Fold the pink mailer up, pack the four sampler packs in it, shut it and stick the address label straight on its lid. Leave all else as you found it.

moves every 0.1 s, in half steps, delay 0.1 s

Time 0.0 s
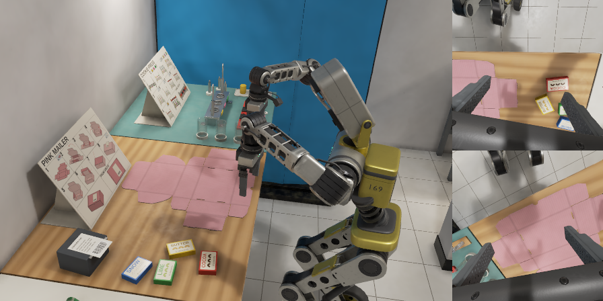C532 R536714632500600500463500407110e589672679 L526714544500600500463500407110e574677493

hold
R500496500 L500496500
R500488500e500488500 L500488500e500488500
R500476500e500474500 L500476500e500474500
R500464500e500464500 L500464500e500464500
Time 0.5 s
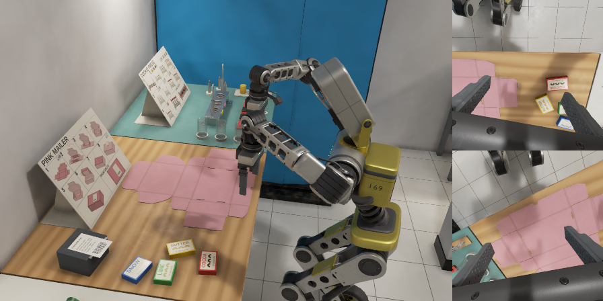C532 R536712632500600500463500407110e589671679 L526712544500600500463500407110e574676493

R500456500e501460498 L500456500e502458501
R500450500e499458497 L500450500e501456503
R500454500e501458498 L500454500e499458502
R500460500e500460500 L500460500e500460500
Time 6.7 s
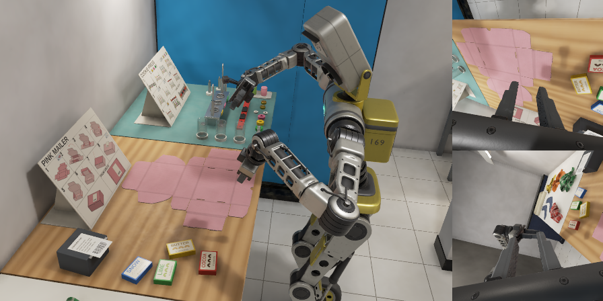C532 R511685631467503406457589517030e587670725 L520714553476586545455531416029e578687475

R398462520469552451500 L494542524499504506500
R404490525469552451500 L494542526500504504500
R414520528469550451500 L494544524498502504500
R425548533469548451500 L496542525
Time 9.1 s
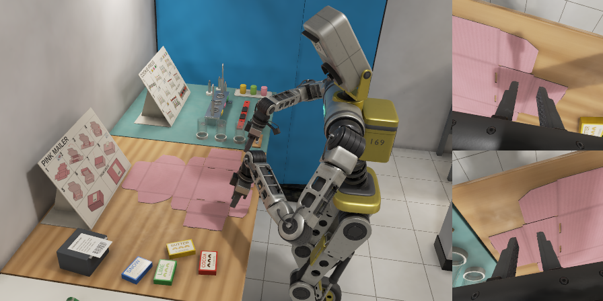C532 R530760671468595497484492402030e601711721 L515760579470595513485509402029e559729508

hold
R500498500500500500500
hold
R499500502
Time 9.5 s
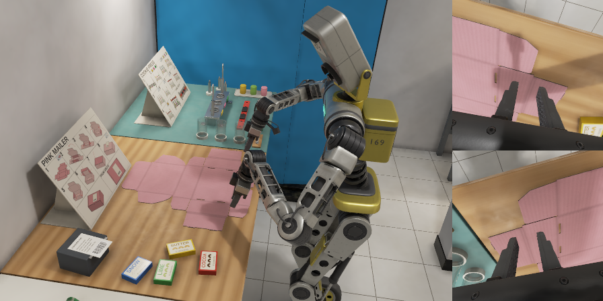C532 R530760671469595497484491402030e601711721 L515760579471595513484508402029e559729509

R498504499 L500504500
R499520497 L500520500
R499540497 L502540501
R498560495 L502560505
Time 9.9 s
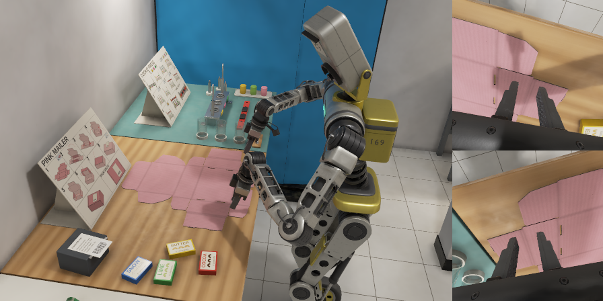C532 R530763671469595497484492402030e601712721 L515763579471595513484508402029e560729509

R500568491 L501570507
R500554491 L502556505
R499532493 L501532507
R497512485 L502512514
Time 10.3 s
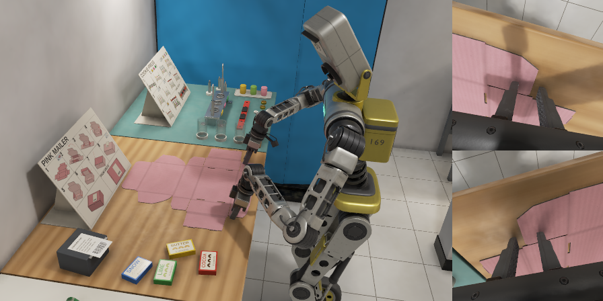C532 R530775669469595497484492402030e602717718 L516775580471595513484508402029e564732509

R496504478497500501500 L503508524503502499500
R496500482493500501500 L503502521508502497500
R497490487487500503500 L503492513513500497500
R497478487480498503500 L503482508520500497500
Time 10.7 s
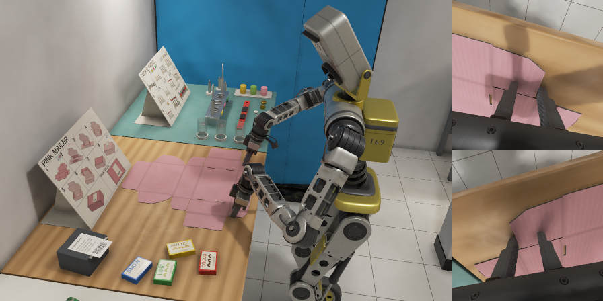C532 R529775667468595495484490402031e601718717 L516775583471595515484511402031e564733511

R497468487475498505500 L503470513524500497500
R498466481470500505500 L506466519527502496500
R497466471470500505500 L506464528530502495500
R496464460469498504507 L508464538532502494507
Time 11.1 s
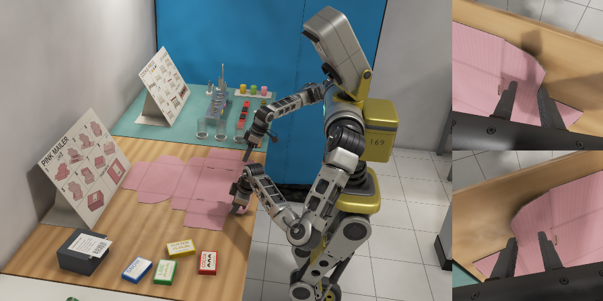C532 R529769666465592481484474405033e605714720 L516769583473592529485525404033e566732506

R493466447466498505500 L510466550534502495500
R492474433463498506500 L514472565534502495500
R489484420464498504500 L516484580535502493500
R488504413467496503500 L517504590533504492500
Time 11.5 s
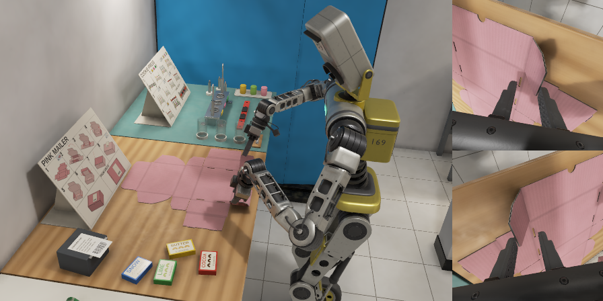C532 R528759660461585466485457411032e606711722 L517759590474586544486542410032e566731505

R489528416473496500510 L517530585526502489500
R490550432482500495504 L514552570514502489500
R483536440486500502500 L504534563513502496500
R495524453492500503500 L511524544509500500500
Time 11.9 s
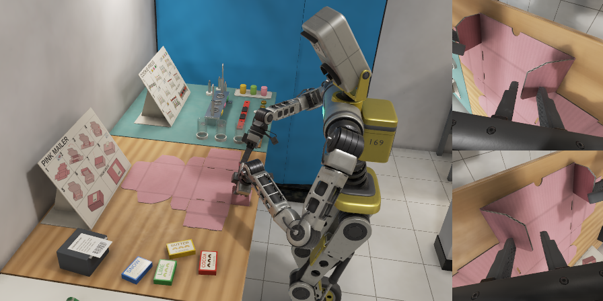C532 R525763644461579452486443419030e603720717 L519763606478579558487556418030e568737513

R498532465e490522479 L510532534
R496534478 L503534524
R497526487 L502528514
R499516493
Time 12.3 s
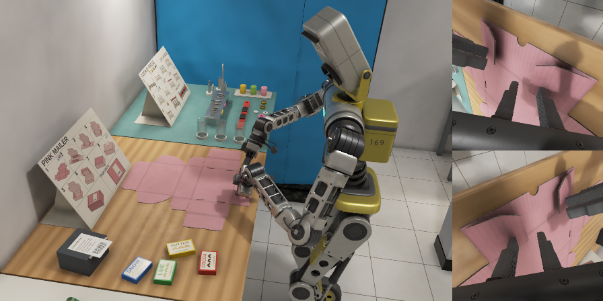C532 R524769637461577450487441420030e601725712 L521770613478577560487559420030e569741519

L500508500
hold
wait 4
R500500500 L501502498
R503486508503500499500 L498488490496500498500
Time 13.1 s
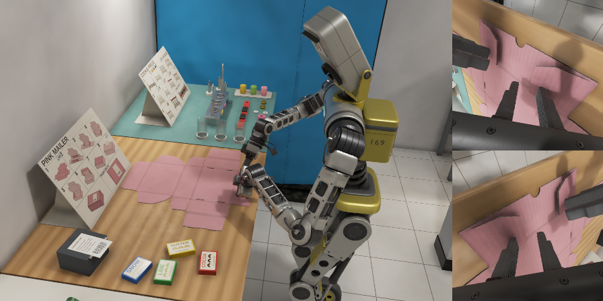C532 R524770637460577450487442420030e601726711 L521770613478577560487559420029e570741519

R504464522507500499500 L497466476491500500500
R505440547517500497500 L491440453480500503500e464470477
R503428569529500497500 L481426436472500506500e449460476
R483440577533500497500 L458440434469500509500
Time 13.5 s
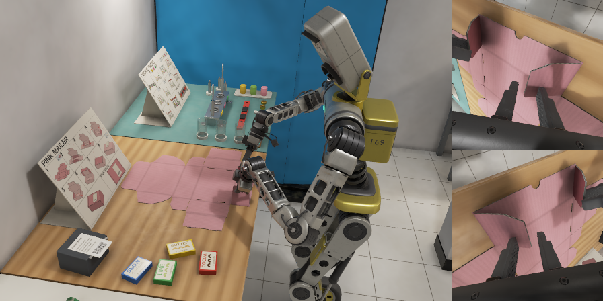C532 R525761644461582458486450415030e601722715 L519761606477582552486550415030e566738517

R454464577534502499500 L432464439468498511500
R423490573530502502500 L402490455472498511500
R399506565524502506500 L383506470478498513500
R390514563521502508500 L375514477481496515500
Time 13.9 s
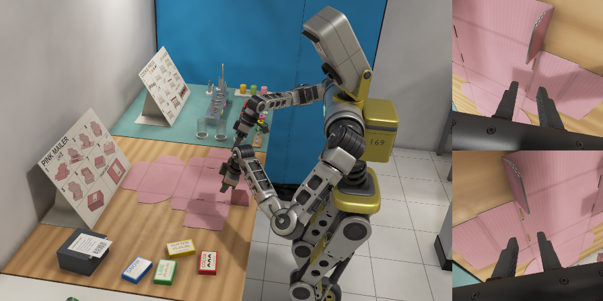C532 R513755660461589478486471405030e593715717 L502755594470589533484529406030e554730516

R388516562522504509500 L374514479483496516500
R390514558522504509500 L377514478483498516500
R396512555521502508500 L383514479484498514500
R419510544517502506500 L409510485487498512500
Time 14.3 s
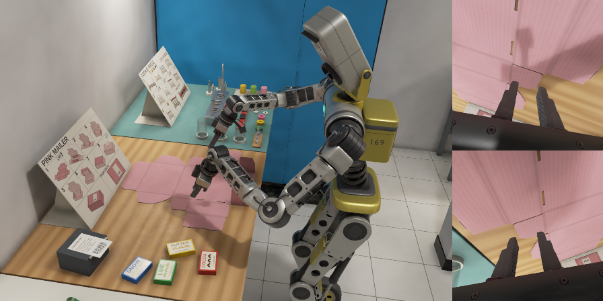C532 R489757673455589493485485402030e580716710 L476758589460589520484515402030e545725523

R446508531511502505500 L440506490491498509500
R472504515 L470502494
L489500499
hold
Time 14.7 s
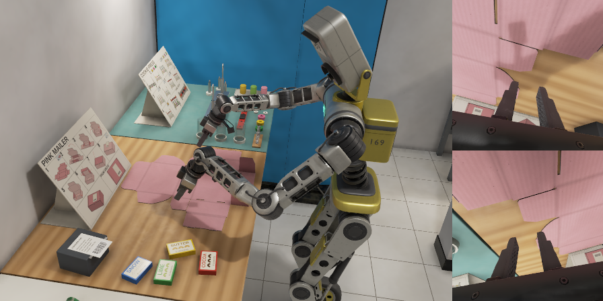C532 R479759679453588499484491402030e573715705 L464759587455588515484509402030e540722529

R500500500502500501500
hold
hold
R501520498 L500522500
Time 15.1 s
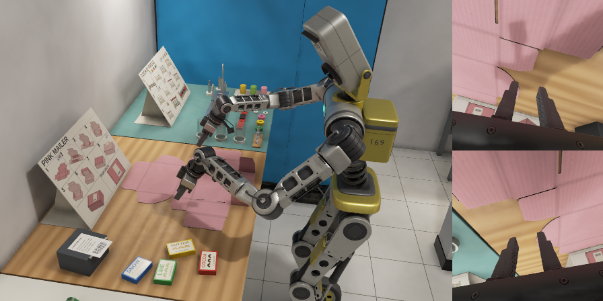C532 R479759679452588500484492402030e572715705 L464759587455588515484509402030e540722529

R499544497 L499544502
R498566495e502516487 L500564504
R496572494 L501570507
R498556495 L502558505
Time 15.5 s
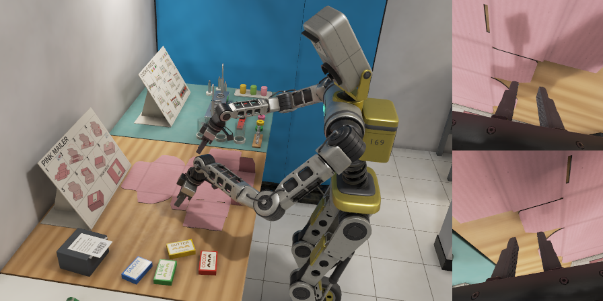C532 R479769678453588500484492402030e573717703 L464769588455588515484509402030e542724530

R497534492 L501532507
R498514486 L502512514
R496504478497500501500 L504508522
R497498480493498501500 L503502520505500498500
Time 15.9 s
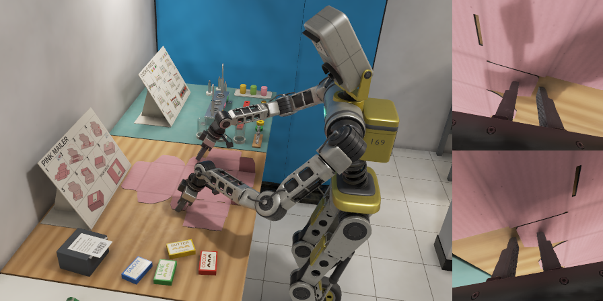C532 R478775676452588500484492402030e572720700 L464775590454588515485509402029e543726533

R498490490488498501500 L504494511513500497500
R498478490481498502500 L504482509520502497500e501498480
R497468487476500503500 L503470513524502497500
R497466480472500506500 L502462519527500496500
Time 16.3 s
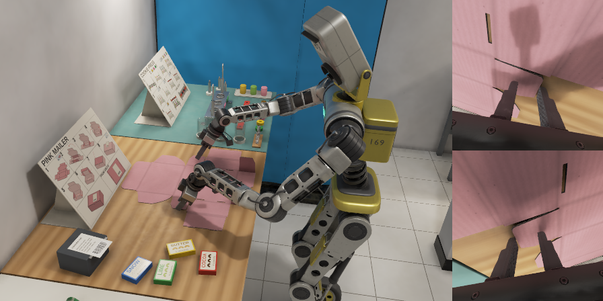C532 R478772675451587492484483403032e573720701 L465773591456587523485518403031e543727532

R496466473470498505500 L504464527530502495500
R493464461469498504500 L507464539531502496500
R493466447468498506506 L509466552531502496507
R492476433468498506500 L513474567532504494500
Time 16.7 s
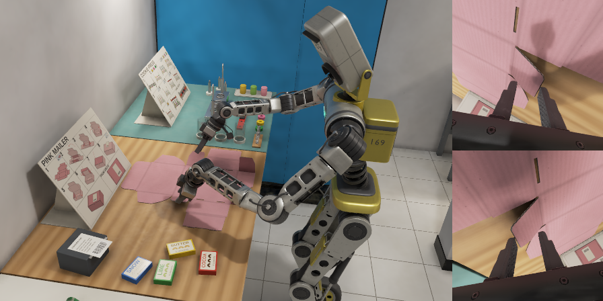C532 R477764673448583478484465408034e575719703 L465764593457582537487535407034e544726528

R490490423470496502500 L516486580532504494500
R489510416471494499500 L516508587529504492500
R488532422475496496500 L516532580523504489500
R491550435482498495500 L513554567514502489500
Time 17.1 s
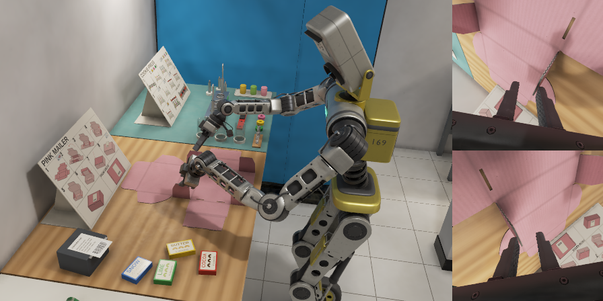C532 R475756659444574462488447416027e574720701 L467755607458573554485553417027e544727532

R486534444486500502500 L506538559513500496500
R497522453 L510522546
R498530463e492508480 L508532533
R496536478 L504534522
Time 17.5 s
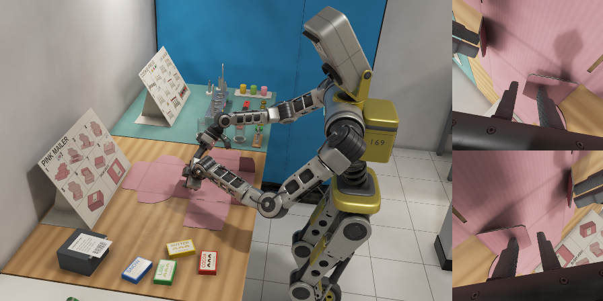C532 R474765648445571456487441420030e573726694 L469766618461571558487559420030e546731540

R496528487 L502528514
R499516493 L501514507
hold
hold
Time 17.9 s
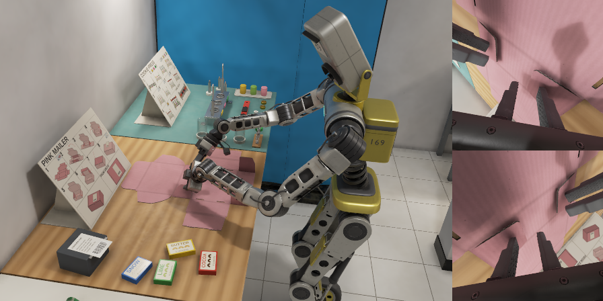C532 R473770645445571456487441420030e572727692 L469770621461571558487559420030e546732543

L502506501
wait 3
R503502499 L500504500
R504484509503500499500 L498484490496500500500
R512464520510500498500 L497462480488502501500
R532440539528502498500 L495438475473506504500
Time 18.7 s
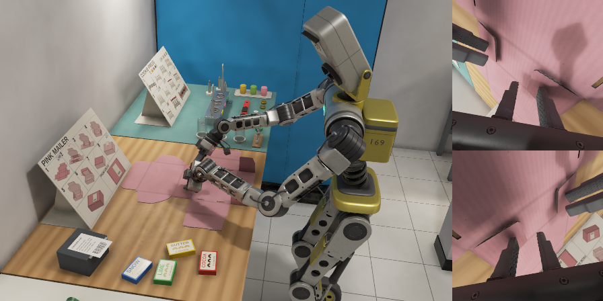C532 R474769646445572457487442419029e572726693 L469769620461572557487558419030e546732542

R559432548543502499500 L497434480455510509500
R585444545552504504500 L496464512445524515500
R604466533554506509500 L500506545444536517500
R616492514544506516500 L500538556450538515500
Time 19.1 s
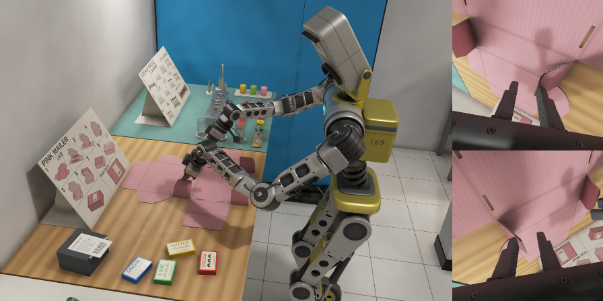C532 R486756654444580480486467407030e577721703 L468758618461584538475531408030e538723544

R621508496532504521500 L501552550461534511500
R624518487527504523500e575520520 L502550530478522507500
R618522484523504525500e572522512 L501540512492508503500
R595532485519502525500e571526502 L499524502
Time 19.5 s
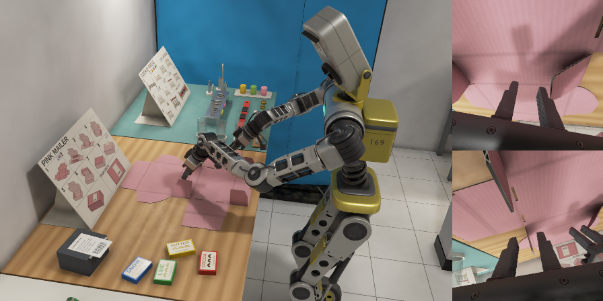C532 R511756655432574504485491401029e592724710 L469767628460589522452501412030e536718559

R565546491514502525500e562526493 L499508502500500500500
R524558497511502523500
R491560500506500519500
R479544503
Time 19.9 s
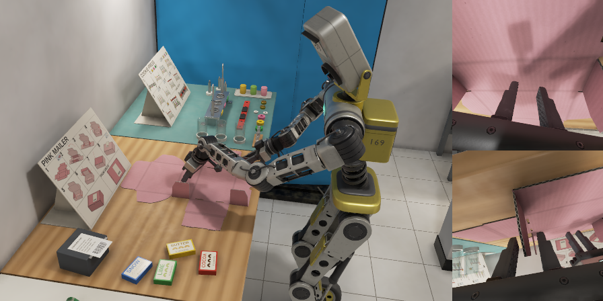C532 R526765653420559513484500401029e605729709 L469770628460589522452500413030e536718561

R480524503500500504500
R487510503
hold
hold
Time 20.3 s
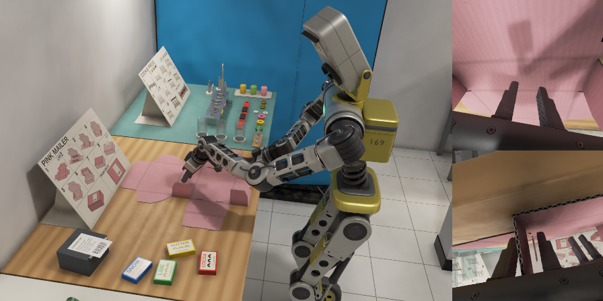C532 R522772654417554513484500401029e605731707 L469770628460589522452500412030e536718561

hold
R499498502500500500540 L499504502500502500540
R497498501500502500540 L495508504500502500540
R497500501501502498540 L497512505500502500540
R497502501501500498540 L499516502500502500540
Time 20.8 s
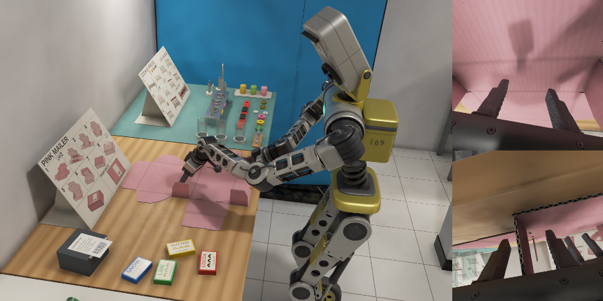C532 R522772654417554513484499401069e605731707 L468771629461589522451500413070e536718562

R496502500500500500539 L500524500
R493504501 L500528500
R490504502 L500530500
R485504503 L501536498
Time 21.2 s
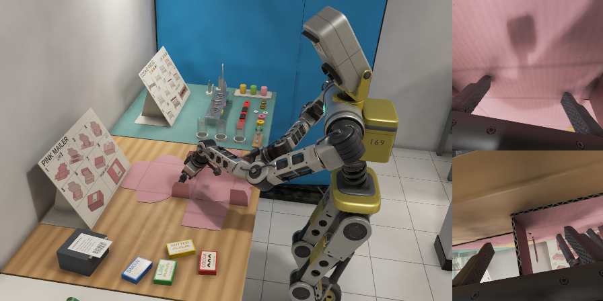C532 R521772654417555514483500401110e604732707 L468775629461589523450500413109e537719563

R480502503 L501540498
R479496503
R475490505
R471486508
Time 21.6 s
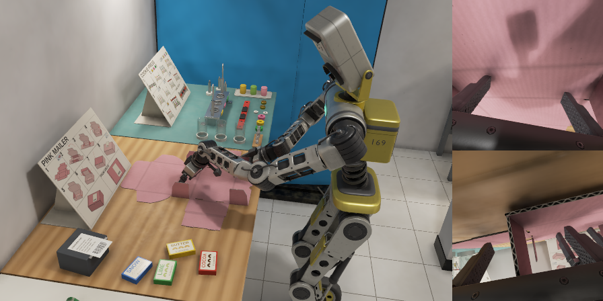C532 R518771654417554514483500401110e603732706 L468775629459588524450500413109e537719563

R469486509499500493500
R467490508498500486500
R462494508496500482500e461484502
R462500508495500479500
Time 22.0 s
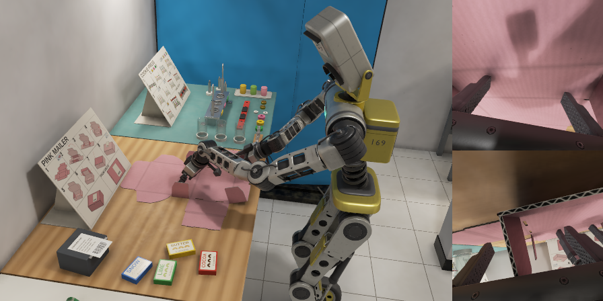C532 R513768655420559513484500401110e599730706 L468775629459588524451500413109e537719563

R462504508496500478500
R462506508498500477500
R461510510498500477500
R461516510496500478500
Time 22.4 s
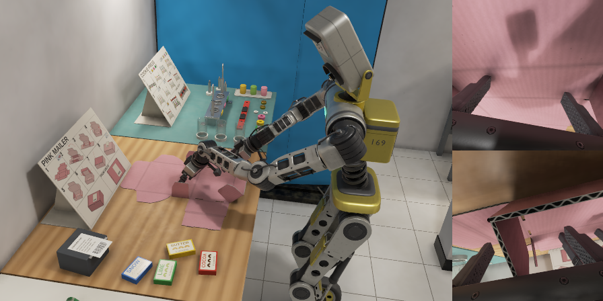C532 R507768656430571512484500401110e590727706 L468775629459588524451500413109e537719563

R461522510496500478500
R464526509496500478500
R470528507497500480500
R474528507497500483500
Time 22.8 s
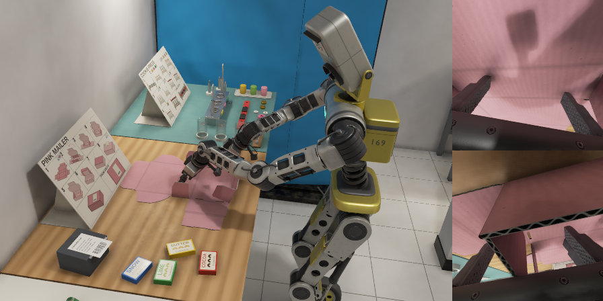C532 R500770657442581509484500401110e583726703 L468775629459588524451500413109e537719563

R479526505497500487500
R484522505498500490500
R492520503499500493500
R496520503499500493500
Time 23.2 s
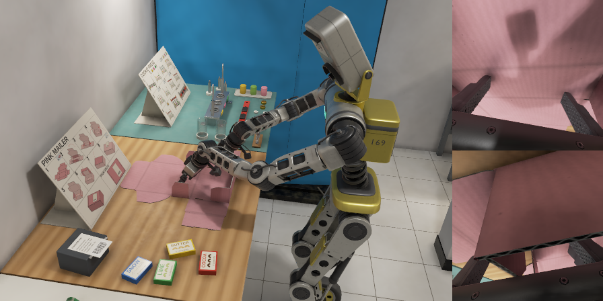C532 R496774658450586508484500401110e578725700 L468775629459588524451500413109e537719563

R499528502496500495500
R499536502
R501540503
hold
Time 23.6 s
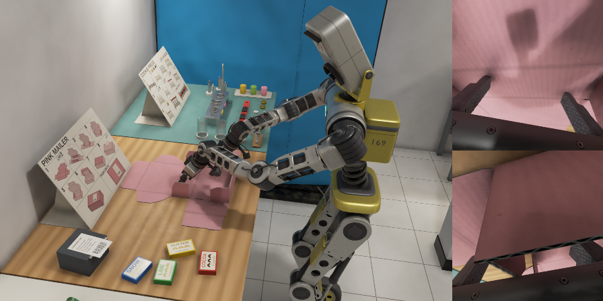C532 R496775658452587508483499401109e577725699 L468775629459588524451500413109e537719564

hold
L502526496496500495460
L499508497496498495460
L490480493497492496460e490488493
L470452480499482502460e482478486
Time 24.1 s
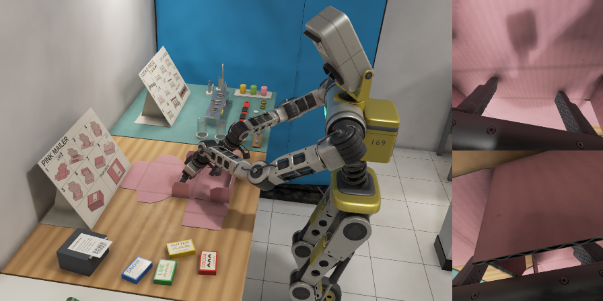C532 R496775658452588508483500401109e577725699 L469775630460589523451500413073e537719564

L453438469502466505460
L438444450503454508463
L440450433503462508500
L453458425500476504500
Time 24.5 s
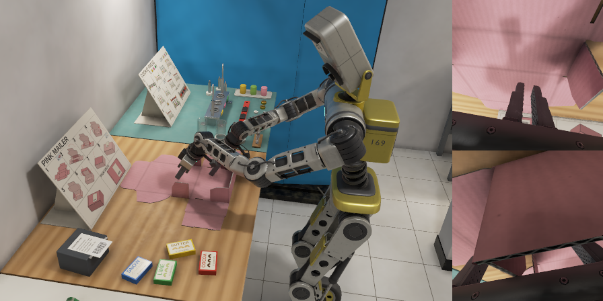C532 R496775658452588508483500401109e577725699 L460762622452587514473500404000e534714562

L472478436499488502500
L490502459500496500500
L499518479
L504522493
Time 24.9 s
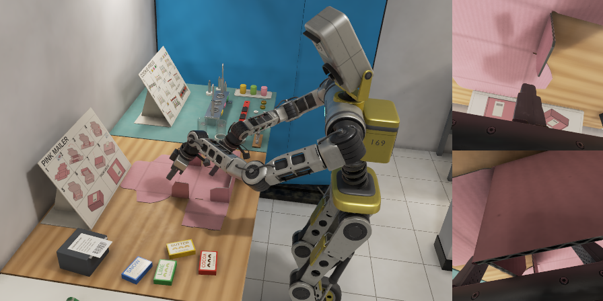C532 R496775658452588508483500401109e577725699 L454757609449586508484500401000e532713553

L512522499
L518518500499500502500
L519504498503500513500
L520494497505500525500
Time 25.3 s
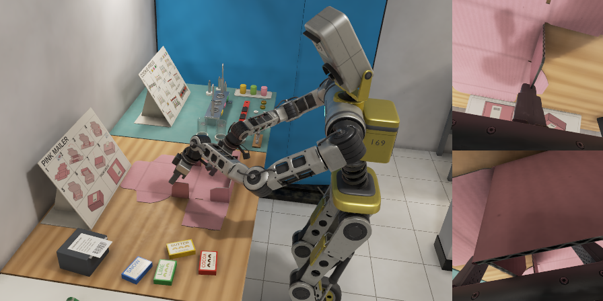C532 R496775658452588508483500401109e577725699 L456760607448585508484500401000e534717550

L529492497504500536500e528536440
L536490496505500538500
L543490495503500524500
L545494496500500504500
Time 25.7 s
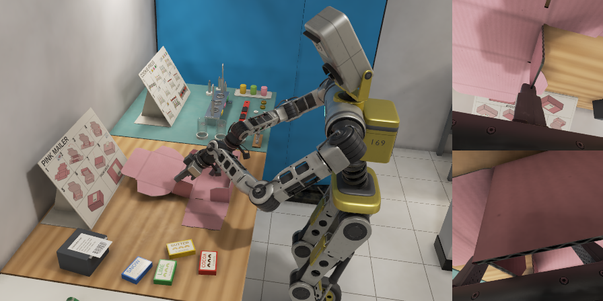C532 R496775658452588508483500401109e577725699 L462755606428568511484500401000e539724539

L547500495498500490500
L551508492497500483500
L551518492495500475500
L548524493494500468500
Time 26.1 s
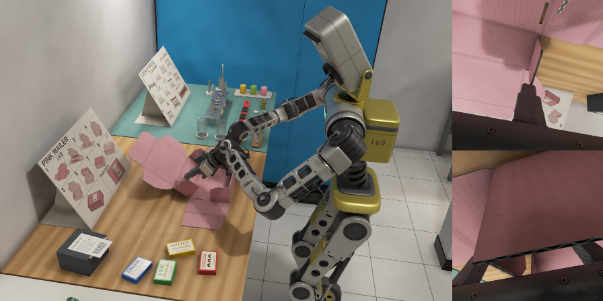C532 R496775658452588508483500401109e577725699 L472751605427568512484500401000e542726534

L543530495495500466500
L538532495494500468500
L536536496493500470500
L530538495494500472500e498498504
